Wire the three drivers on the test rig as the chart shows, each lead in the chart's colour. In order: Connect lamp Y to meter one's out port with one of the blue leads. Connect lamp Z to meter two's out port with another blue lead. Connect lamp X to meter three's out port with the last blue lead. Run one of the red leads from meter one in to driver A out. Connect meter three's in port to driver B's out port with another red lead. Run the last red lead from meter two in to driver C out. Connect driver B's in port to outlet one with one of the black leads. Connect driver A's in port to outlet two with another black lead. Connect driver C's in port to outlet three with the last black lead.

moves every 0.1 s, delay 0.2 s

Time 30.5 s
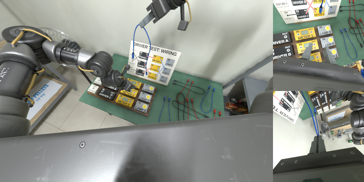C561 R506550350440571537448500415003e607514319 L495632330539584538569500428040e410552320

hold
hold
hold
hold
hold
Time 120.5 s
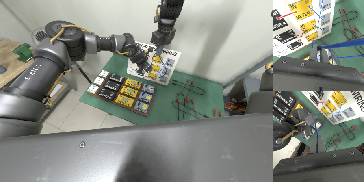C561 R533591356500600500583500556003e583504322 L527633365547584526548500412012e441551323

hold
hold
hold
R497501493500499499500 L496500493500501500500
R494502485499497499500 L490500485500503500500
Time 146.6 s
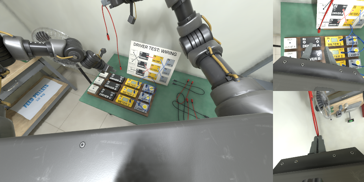C561 R464543383421537548448499415002e562559335 L457632364532584544580500440040e385546308

hold
hold
hold
hold
hold
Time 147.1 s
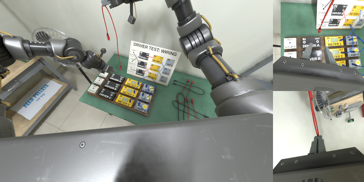C561 R464543383421537548448499415002e562559335 L457632364532584544580500440040e385546308

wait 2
L502502501500501500500
L504507505500503500500
L506514511500505500500
L508520515500507500500
L510523518500509500500
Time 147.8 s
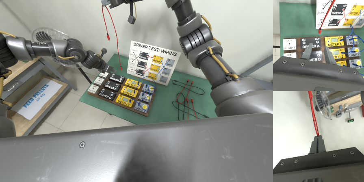C561 R464543383421537548448499415002e562559335 L458634366533584543579500438040e386547309

L509522518500509500500
L507517513500507500500
L505511507501504500500
L503504503501502500500
hold
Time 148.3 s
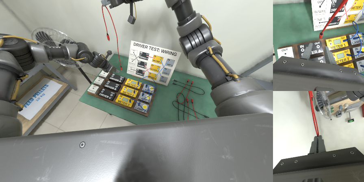C561 R464543383421537548448499415002e561559334 L462644374539584537570499428040e393555312

hold
L500499498
hold
hold
hold
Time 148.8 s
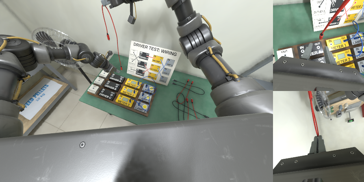C561 R464543383421537548448499415002e562559335 L462645375539584537569500428040e394556313

hold
hold
hold
L502500500
L504501501
L507502502
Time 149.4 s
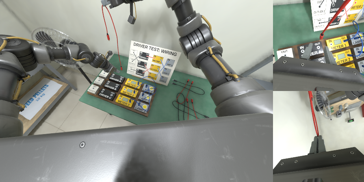C561 R464543383421537548448499415002e562559335 L462645374539584537569500428040e394556312

L509502504500500500495
L510501506e511500505
L510501508500500500490e512500505
L511500509e513501505
L511501509e514502505
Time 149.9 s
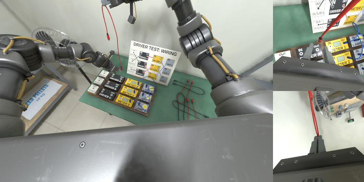C561 R464543383421537548448499415002e562559335 L466646376539584537569500428035e397556314

L509501507e513501505
L507500505
L504499502
hold
hold
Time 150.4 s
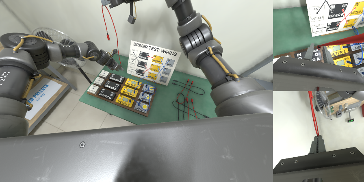C561 R464543383421537548448499415002e561559335 L470646381539584537569500428030e403557317

L500500499501500500470
hold
L500500499500500500500
hold
hold
hold
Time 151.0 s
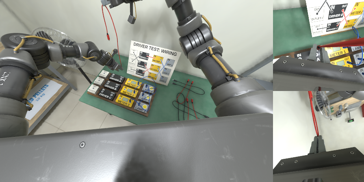C561 R464543383421537548448499415002e562559335 L471646381539584538569500428014e404557317

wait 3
R505507498500499498500 L505501495500502500500
R511516497501498497500 L510503490500504499500
R520531496501498495500 L519506482501508499500
R529543495501498494500 L526509476501511498500
R534551493500498493500 L529513472501512498500
